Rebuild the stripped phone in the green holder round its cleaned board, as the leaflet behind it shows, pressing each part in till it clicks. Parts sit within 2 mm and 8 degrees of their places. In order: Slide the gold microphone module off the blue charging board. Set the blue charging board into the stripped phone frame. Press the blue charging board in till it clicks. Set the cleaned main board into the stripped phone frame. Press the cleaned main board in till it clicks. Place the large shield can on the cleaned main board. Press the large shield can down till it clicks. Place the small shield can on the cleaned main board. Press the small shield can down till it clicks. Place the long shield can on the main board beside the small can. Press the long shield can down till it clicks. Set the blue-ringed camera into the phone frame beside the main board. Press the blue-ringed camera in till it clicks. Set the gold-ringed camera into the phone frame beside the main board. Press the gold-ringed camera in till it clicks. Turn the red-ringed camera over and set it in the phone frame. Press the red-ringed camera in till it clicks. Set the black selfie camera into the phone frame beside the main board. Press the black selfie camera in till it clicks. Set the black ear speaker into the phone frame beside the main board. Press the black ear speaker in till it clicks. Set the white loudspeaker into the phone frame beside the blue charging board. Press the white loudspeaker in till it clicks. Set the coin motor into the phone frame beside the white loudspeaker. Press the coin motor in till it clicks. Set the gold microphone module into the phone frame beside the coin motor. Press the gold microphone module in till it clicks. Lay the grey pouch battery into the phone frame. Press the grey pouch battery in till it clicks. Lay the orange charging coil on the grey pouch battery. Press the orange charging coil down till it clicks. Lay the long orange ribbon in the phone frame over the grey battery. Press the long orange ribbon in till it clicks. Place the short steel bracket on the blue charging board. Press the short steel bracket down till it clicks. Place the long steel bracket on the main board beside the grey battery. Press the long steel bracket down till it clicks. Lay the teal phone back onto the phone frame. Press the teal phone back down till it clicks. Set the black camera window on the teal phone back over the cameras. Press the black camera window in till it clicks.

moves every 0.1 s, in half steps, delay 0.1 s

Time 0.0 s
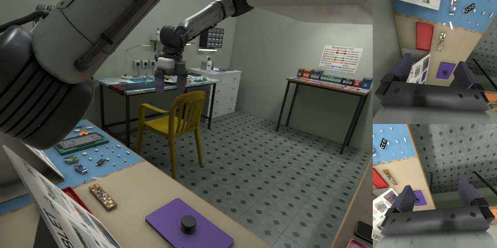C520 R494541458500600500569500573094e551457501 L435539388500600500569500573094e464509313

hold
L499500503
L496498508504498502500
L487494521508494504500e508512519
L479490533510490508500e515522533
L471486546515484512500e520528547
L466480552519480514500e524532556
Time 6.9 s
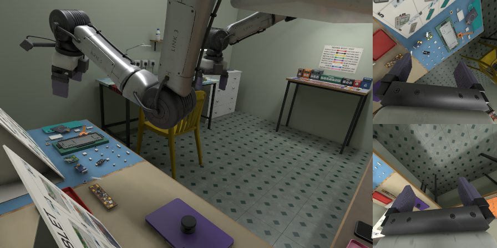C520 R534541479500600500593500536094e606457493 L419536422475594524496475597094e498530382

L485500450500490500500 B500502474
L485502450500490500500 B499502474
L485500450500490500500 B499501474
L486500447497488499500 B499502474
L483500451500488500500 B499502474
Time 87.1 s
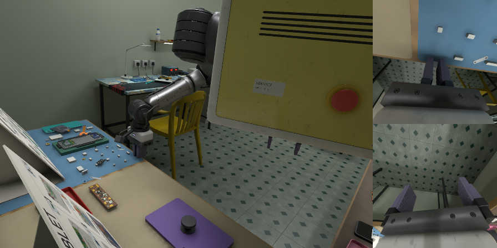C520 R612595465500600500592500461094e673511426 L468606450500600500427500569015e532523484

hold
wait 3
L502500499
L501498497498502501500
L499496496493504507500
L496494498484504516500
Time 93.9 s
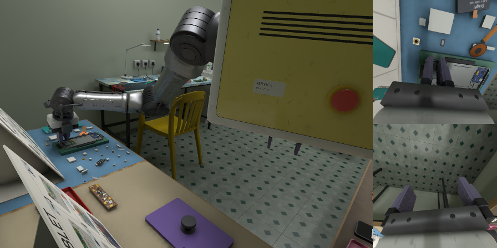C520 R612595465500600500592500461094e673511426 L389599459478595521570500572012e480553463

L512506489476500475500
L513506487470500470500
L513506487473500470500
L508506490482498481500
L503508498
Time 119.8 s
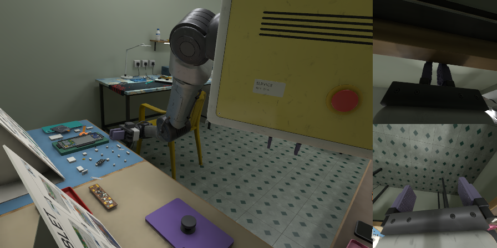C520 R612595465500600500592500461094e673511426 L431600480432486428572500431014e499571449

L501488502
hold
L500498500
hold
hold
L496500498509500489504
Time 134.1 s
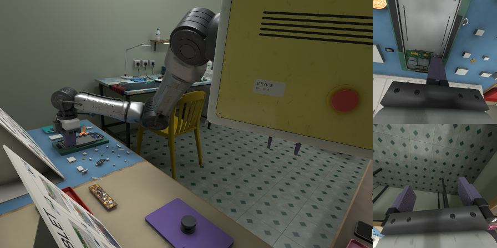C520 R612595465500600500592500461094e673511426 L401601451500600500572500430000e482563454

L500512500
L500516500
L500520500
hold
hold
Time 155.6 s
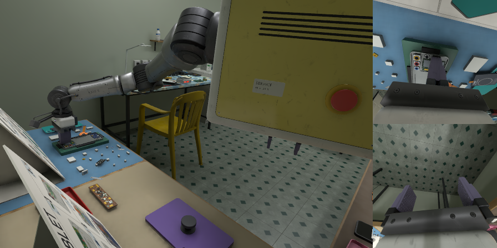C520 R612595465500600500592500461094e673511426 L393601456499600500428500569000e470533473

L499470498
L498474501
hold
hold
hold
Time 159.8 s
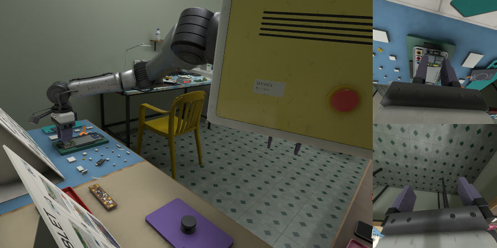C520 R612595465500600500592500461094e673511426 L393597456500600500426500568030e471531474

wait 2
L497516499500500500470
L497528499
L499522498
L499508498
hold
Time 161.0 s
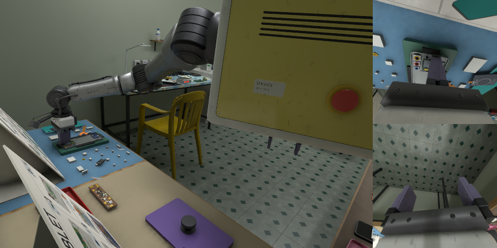C520 R612595465500600500592500461094e673511426 L393601456500600500426500568000e470533473

L503508501
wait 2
L503510501
L503514501
L503518501
L503522501
L503524501
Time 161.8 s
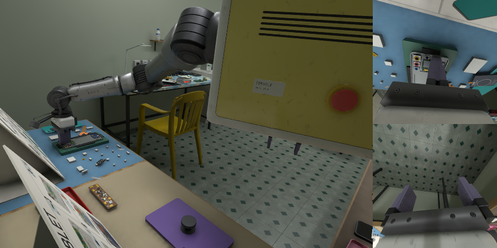C520 R612595466500600500592500461094e673511426 L393602456500600500426500567000e470534473

hold
hold
L503512501
L504498499502502499526e498492504
L510488490502510499500e503488508
L520478479502520499500
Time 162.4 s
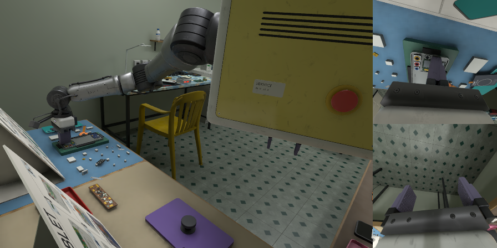C520 R612595465500600500592500461094e673511426 L394601455500600500428500569000e470533473

L538474460504538495500
L553476440505554494500
L561480430504562492500
L564484430503564491500
L564488430502564489500
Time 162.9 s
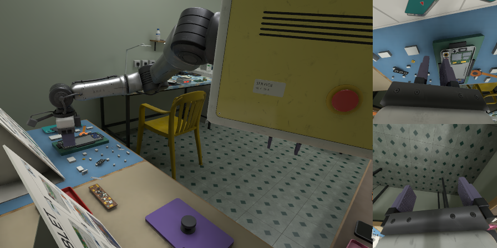C520 R612595465500600500592500461094e673511426 L407595441506600503466500594026e477536475

L563492428500564490500
L563500428500564490500
L564506430499566488500
L564508430498564489500
L562512431496562491500
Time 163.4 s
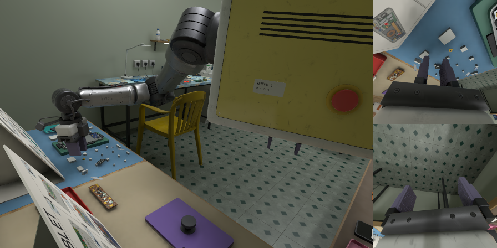C520 R612595465500600500592500461094e673511426 L424594423515599496524500597026e484547470

L552514441497554492500
L541512453497544492500
L527508469498530497500
L516504482499516498500
L509502492499508498500
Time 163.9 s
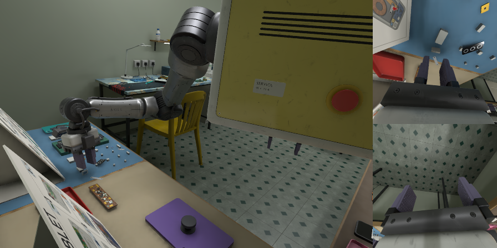C520 R612595465500600500592500461094e673511426 L433597412517598489556500583026e492557464

hold
hold
hold
L499512498
L499522498
L500524500
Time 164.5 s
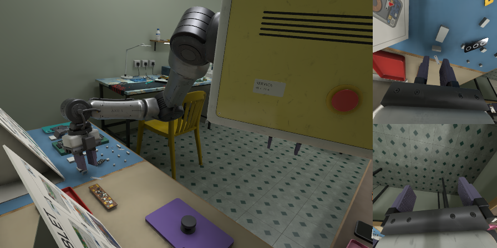C520 R612595465500600500592500461094e673511426 L434599411517598488557500582026e492558464

L499522503
L498518501
L500514500
L500508500
L500506500
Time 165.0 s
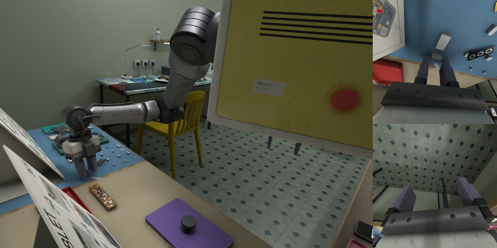C520 R612595465500600500592500461094e673511426 L434603411517598488557500582026e493559463

hold
hold
L500500500500500500490
hold
hold
hold
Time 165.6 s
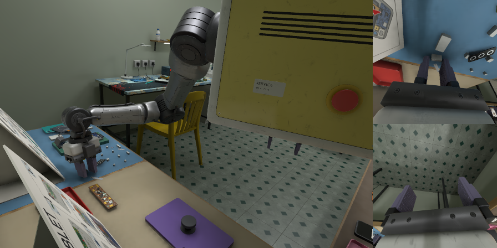C520 R612595465500600500592500461094e673511426 L434604411517598488557500582020e493559463

hold
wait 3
L500482500
L500466507499504498500
L500456529490522490500
L500458553482540481500e520474530
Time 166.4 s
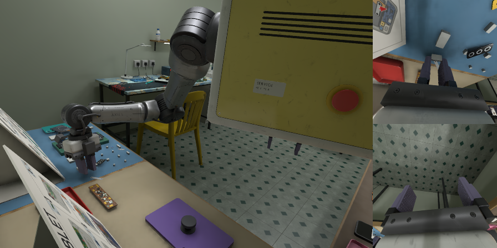C520 R612595465500600500592500461094e673511426 L433599412518597487559500581019e494558464

L501468569477550477500e528470534
L499476573474554476500e535466537
L501482569471556479500e543480524
L499486570470556484500e548494511
L499490570468554488500e553510496
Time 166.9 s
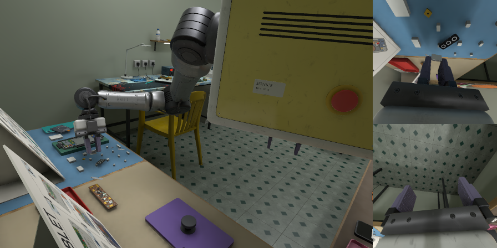C520 R612595465500600500592500461094e673511426 L433592430523586455589500545019e503552471

L499492570467554491500
L501494569467554494500
L501498569466554496500
L501502569466554499500
L499504570466554504500
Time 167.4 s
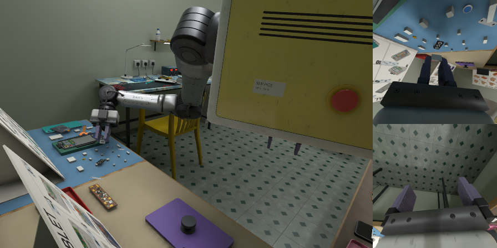C520 R612595465500600500592500461094e673511426 L433590449498567425600500497019e516556467

L498506569468554507500
L499508570468556510500
L498512569469556514500e523538455
L500514568471554517500
L499516556477546516500
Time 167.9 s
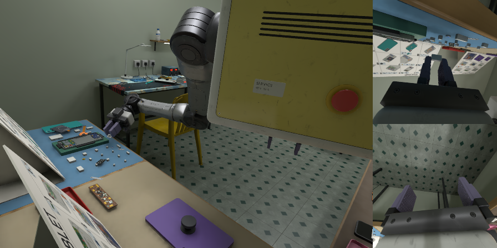C520 R612595465500600500592500461094e673511426 L433592467453540421586500449019e523565458

L499516544482536512500
L498518526491520508500
L500516510498508504500
L497510502
L498504501
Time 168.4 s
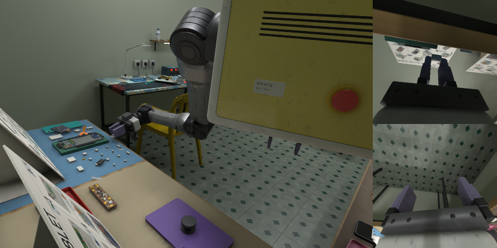C520 R612595465500600500592500461094e673511426 L433596475434527430573500431019e523568453

L500500500500500500500
hold
L500502500
L500508500
L500514500
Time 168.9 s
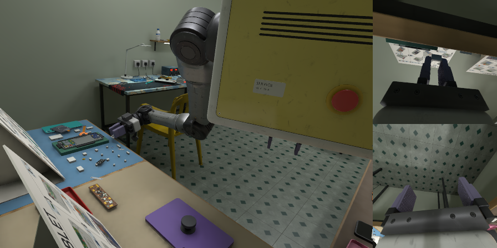C520 R612595465500600500592500461094e673511426 L433597475434527430573500431019e522568453

L500518500
L500516500
L500510500
L500506500
L500506500
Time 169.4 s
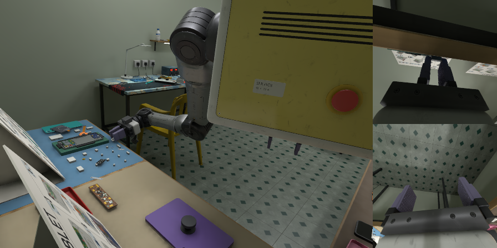C520 R612595465500600500592500461094e673511426 L433600475434527430573500431019e521568453

L500504500500500500510
L500502500500500500503
hold
L500498500
hold
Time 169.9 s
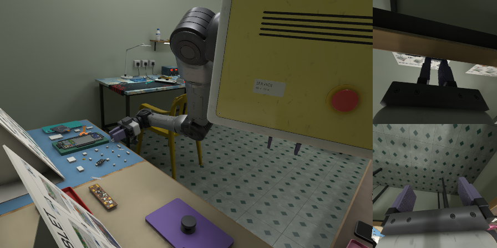C520 R612595465500600500592500461094e673511426 L433601475434527430573500431022e521569453

hold
hold
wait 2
L500484500504500495504
L501472502512500489500
L502472503526500475500
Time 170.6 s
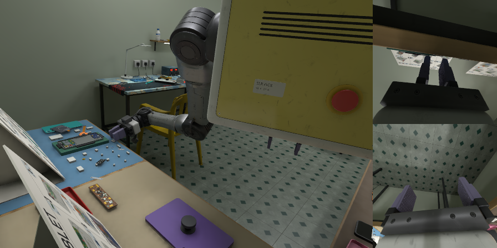C520 R612595465500600500592500461094e673511426 L433598475435532431573500431022e523567454

L504482502541500460500
L504490502550500452500
L502498503551500451500
L502504503552500452500
L502508503552500452500
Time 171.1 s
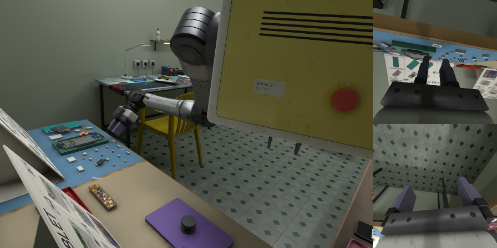C520 R612595465500600500592500461094e673511426 L434596476458580456573500431026e529556465

L504512502551500451500
L502512503550500452500e458454545
L502512503542500459500e455462538
L502510503534500468500
L501506502521500478500
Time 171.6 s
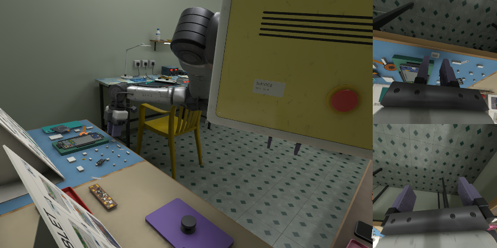C520 R612595465500600500592500461094e673511426 L435599477494600493572500431026e519546475

L501502502513500487500
L501502502507500493500
hold
hold
hold
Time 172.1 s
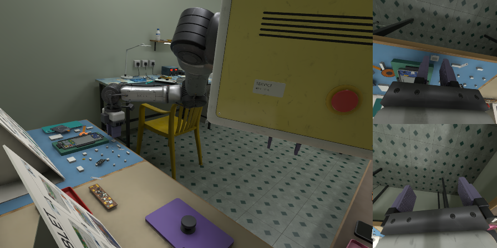C520 R612595465500600500592500461094e673511426 L435599477500600500572500431026e516545476

L500512500
L502522499
L502526499
L500522500
L498516501
L500512500
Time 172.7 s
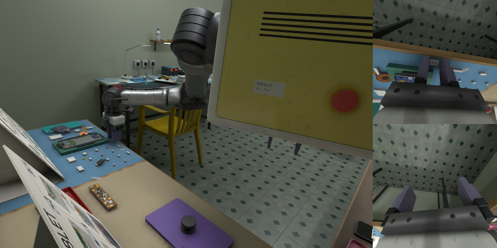C520 R612595465500600500592500461094e673511426 L435605477500600500572500431026e516548474

L500510500
hold
L500502500
L500500500500500500490
hold
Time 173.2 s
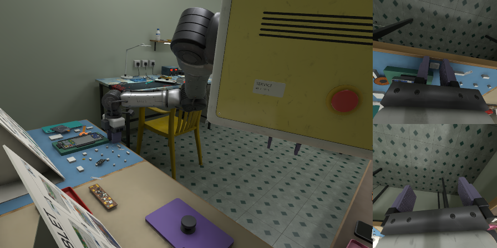C520 R612595465500600500592500461094e673511426 L435606477500600500572500431026e516548474

hold
hold
hold
hold
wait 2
L500486500
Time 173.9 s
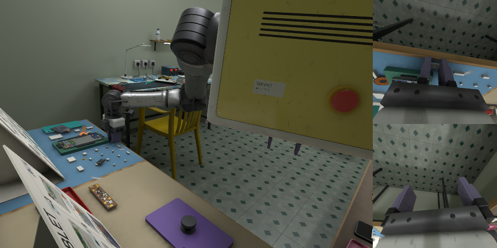C520 R612595465500600500592500461094e673511426 L435606477500600500572500431019e516548474

L497472499
L477458494
L452454487e457484512
L443466483e448488509
L449484486e451496502
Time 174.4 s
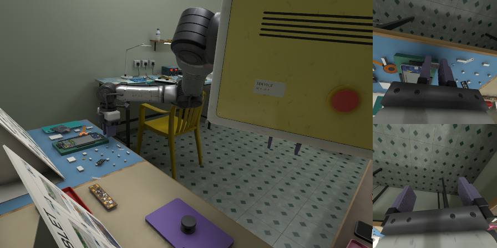C520 R612595465500600500592500461094e673511426 L427597475500600500572500431019e509545476

L466498489
L478500493
hold
hold
L500502500
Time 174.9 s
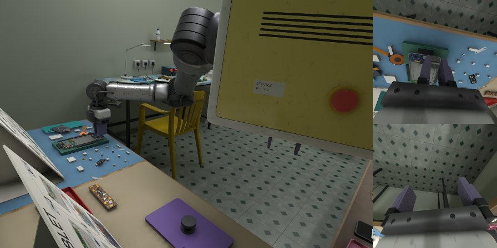C520 R612595465500600500592500461094e673511426 L422597473500600500572500431019e503546476

hold
hold
L500508500
L502516499
L502518499
